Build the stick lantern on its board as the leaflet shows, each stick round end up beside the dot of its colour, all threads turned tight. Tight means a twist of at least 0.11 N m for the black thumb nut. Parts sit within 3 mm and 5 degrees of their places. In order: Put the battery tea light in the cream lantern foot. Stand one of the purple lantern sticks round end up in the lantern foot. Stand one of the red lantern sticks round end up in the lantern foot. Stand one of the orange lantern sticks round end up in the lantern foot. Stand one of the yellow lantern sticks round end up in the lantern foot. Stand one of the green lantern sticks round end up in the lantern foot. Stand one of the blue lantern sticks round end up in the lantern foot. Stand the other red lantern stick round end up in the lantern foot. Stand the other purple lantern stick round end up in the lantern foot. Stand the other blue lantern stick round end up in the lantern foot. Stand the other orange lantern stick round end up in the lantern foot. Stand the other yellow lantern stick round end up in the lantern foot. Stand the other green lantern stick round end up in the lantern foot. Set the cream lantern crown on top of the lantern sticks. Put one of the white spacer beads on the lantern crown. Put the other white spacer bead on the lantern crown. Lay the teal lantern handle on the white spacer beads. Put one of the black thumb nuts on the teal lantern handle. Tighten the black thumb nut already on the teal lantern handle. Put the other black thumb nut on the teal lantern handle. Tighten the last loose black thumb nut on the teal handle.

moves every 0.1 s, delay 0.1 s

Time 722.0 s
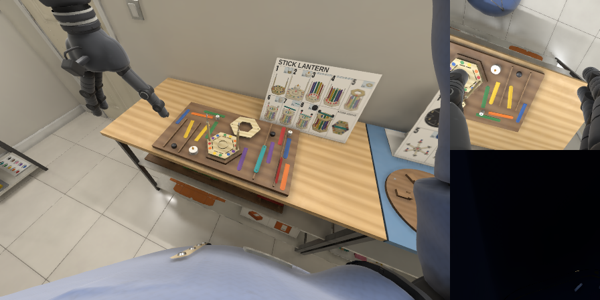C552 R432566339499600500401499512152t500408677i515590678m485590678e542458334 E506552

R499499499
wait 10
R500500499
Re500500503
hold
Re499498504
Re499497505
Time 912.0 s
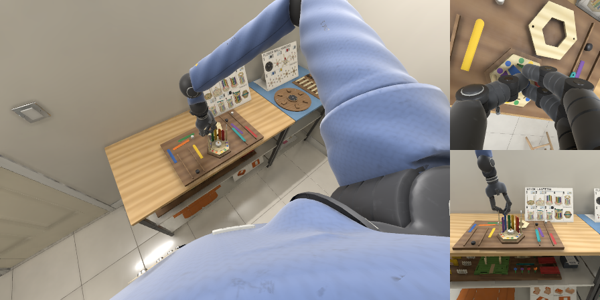C555 R473673406507595531559472576000t500494675i515505676m485506678e554529394 E480555

R500505499e503511501
R500504499e502510501
R499505498e501508501
R499504498e501507501
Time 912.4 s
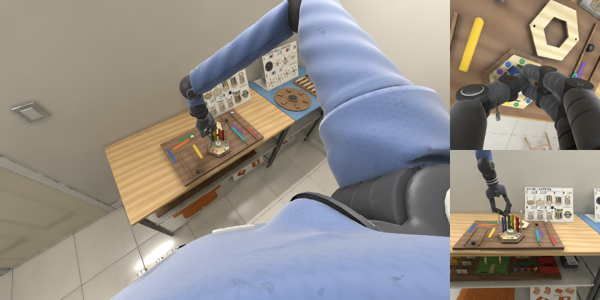C555 R473676406507595531559471576000t500494675i515505676m485506678e555534394 E480555

R500505498e500508501
R500504499e500504500
R499504499e500504500
R499503499e500507501
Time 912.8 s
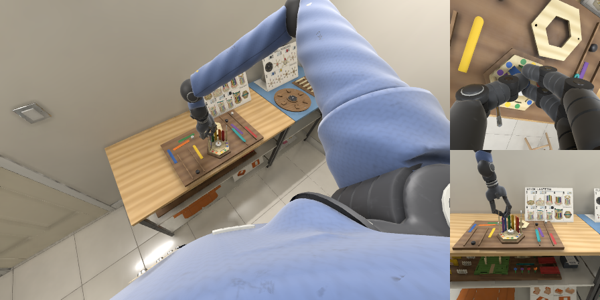C555 R473679406507595531559471576000t500494675i515505676m485506678e554536394 E480555

R499500499
hold
R500500498
R500498499
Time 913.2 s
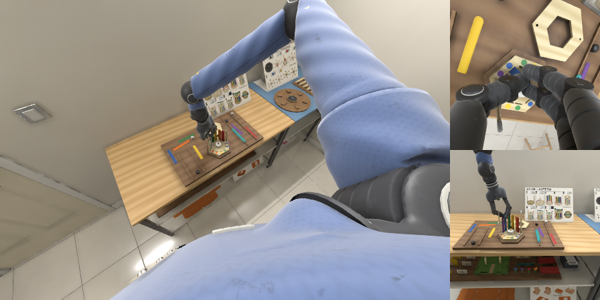C555 R473681406507595531559471576000t500494675i515505676m485506678e554538395 E480555

hold
hold
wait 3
Rt500504498i500497499m500494498
Rt500501500i500499500m500499500
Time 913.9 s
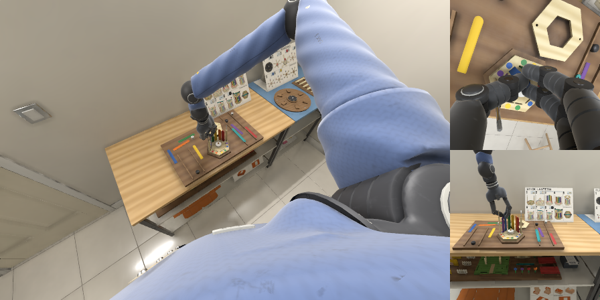C555 R473681406507595531559471576000t500494675i515505676m485506678e554538395 E480555

Rt500499500i500501500m500501500
Rt500497500i500503500m500503500
Rt500496500i500504500m500504500
Rt500492500i500508500m500508499
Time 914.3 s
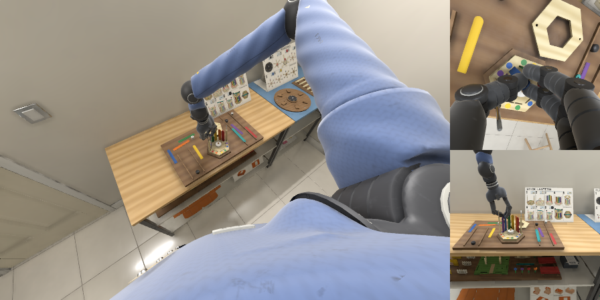C555 R473681406507595531559471576000t500492676i515507677m485508678e554538395 E480555

Rt500491501i500507501m500508500
Rt500494501i500506501m500506500
hold
hold
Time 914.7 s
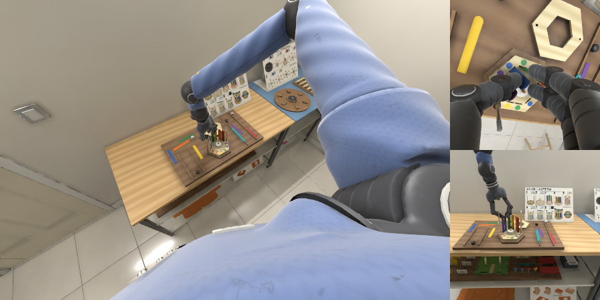C555 R473681406507595531559471576009t500483676i515514677m485516678e554538395 E480555

R499495498
R499488498
R497481505500501500500
R494477520499505501500
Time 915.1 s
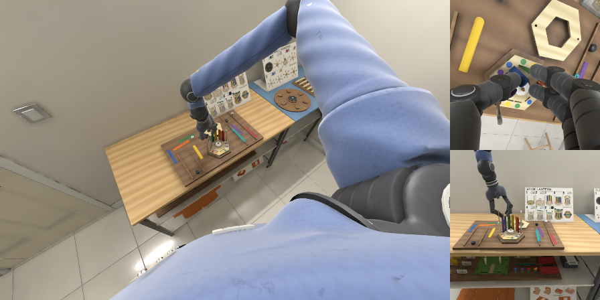C555 R473678406507595531559471576010t500483677i515515678m485516678e555536394 E480555

R491481534499512504500
R490494544499521507500
R500506544498528509500
R520512535498532510500
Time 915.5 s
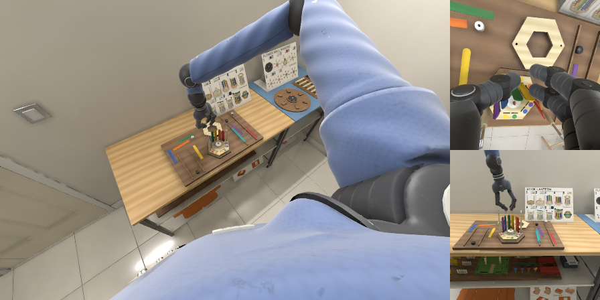C555 R470673422506596527577478560011t500483677i515515678m485516678e557535395 E480555

R538514524498533510500t500496500i500505500m500504500e540520498
R547514513498532509500
R549513506498532508500m500503500
R549514502498532507500
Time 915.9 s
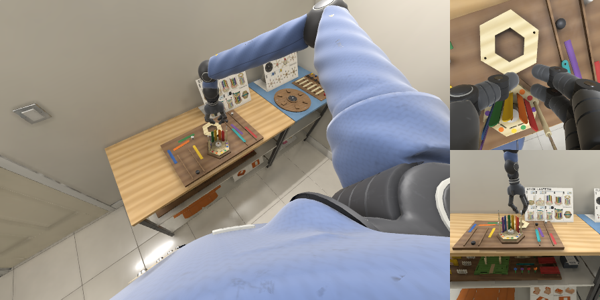C555 R487680431505598520598492516017t500479677i515519678m485519678e572543393 E480555

R549513501498532507500
R549513500497533506500
R550512499497533506500e545515485
R550512498497532505500e542514484
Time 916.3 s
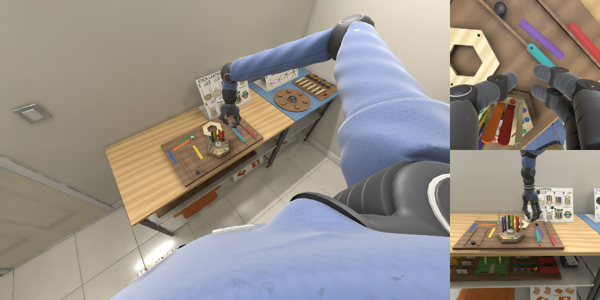C555 R508687432503599514594502466019t500479677i515520678m485520678e594551388 E480555

R550512497496532504500e540515483
R549513497496533504500e537513483
R549513497496533503500
R549513497496533503500
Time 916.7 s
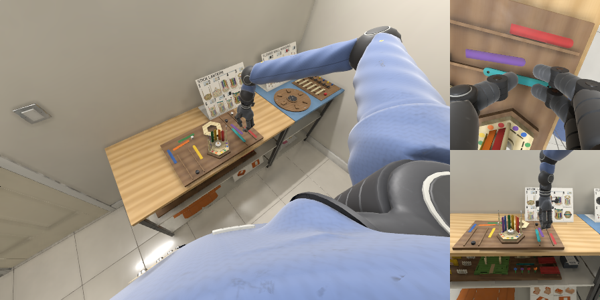C555 R530692432501600507566505425019t500479677i515520678m485520678e612555380 E480555

R547515497496529502500
R545516498497522501500
R535516498498514500500
R520516498
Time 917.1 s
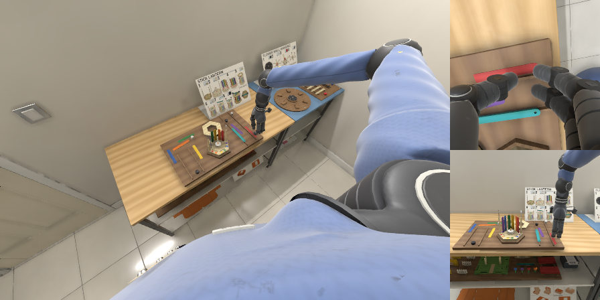C555 R551699431500600501532501405019t500479677i515520678m485520678e625561372 E480555

R508513499500501500500
R502506499
hold
hold
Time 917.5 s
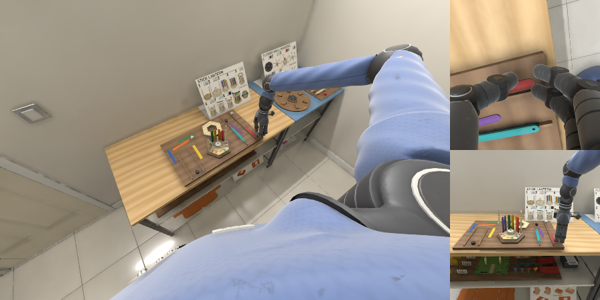C555 R554705431499600500529501404019t500479677i515520678m485520678e627563370 E480555

hold
R500499499
R499501499501500500500e498500501
R499503499
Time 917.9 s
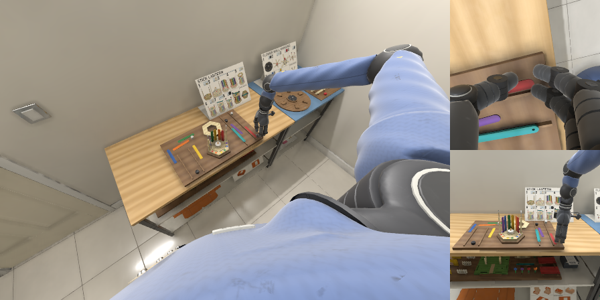C555 R554705431499600501529501404019t500479677i515520678m485520678e627564370 E480555

R499503499
R500504498
R500504499
R499504499
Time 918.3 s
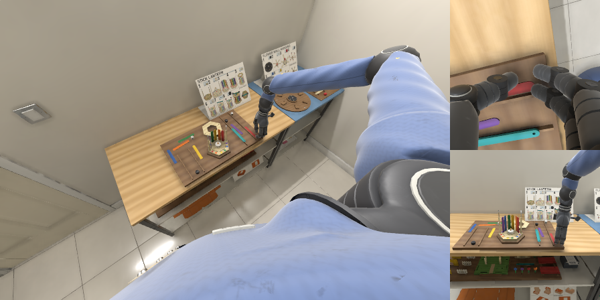C555 R554708431499600501529501404019t500479677i515520678m485520678e627564371 E480555

R499503499
R499503499
R499498499t500499500
hold
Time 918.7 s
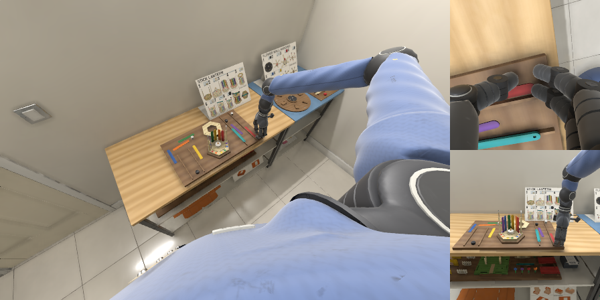C555 R554709431499600501529501404018t500479676i515520678m485520678e626565371 E480555

hold
hold
R500498498
hold
hold
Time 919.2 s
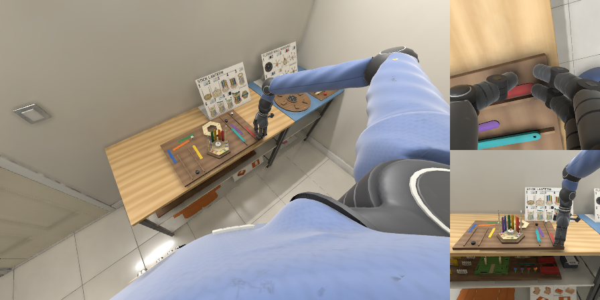C555 R554709431499600501529501404019t500478676i515520678m485520678e626565371 E480555

R499499500
R499499501500502500500
R499499503500509500500
R500499504500514500500
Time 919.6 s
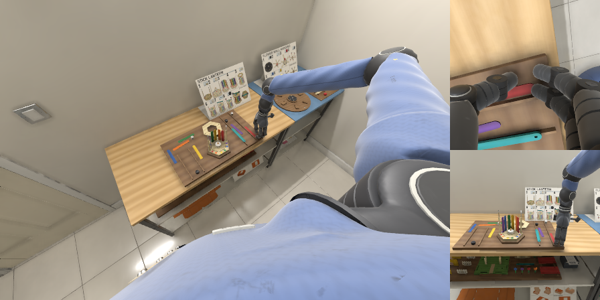C555 R554709432499600501526501404019t500478676i515520678m485520678e626565371 E480555

R501499505500516500500
R502499505500517500500
R503499505501517500500
R503499504501517500500
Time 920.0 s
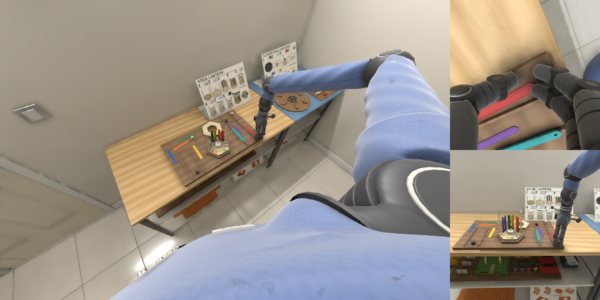C555 R555709434499600501502501400019t500479676i515520678m485520678e626567371 E480555

R503499504500517500500
R504499504500517500500
R505499504500517499500e498501501
R504499502500514499500
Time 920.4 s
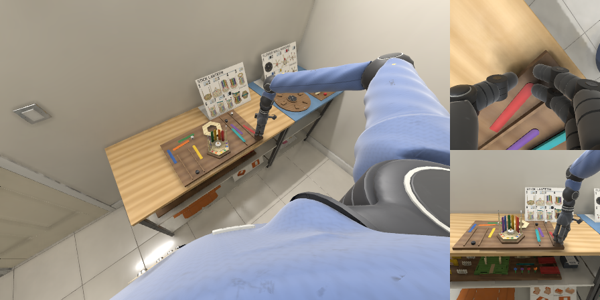C555 R557709436499600501476501403019t500478676i515520678m485520678e627569370 E480555

R502498501500508500500
R501496499
R500492498
R499489498
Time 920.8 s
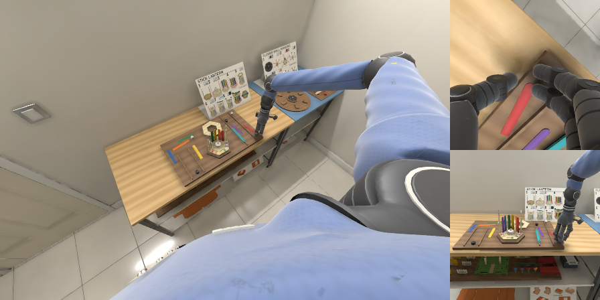C555 R558708437499600501466500406019t500478676i515520678m485520678e627568370 E480555

R499492498
hold
hold
R499493499501501500500t500501500i500499500m500498500
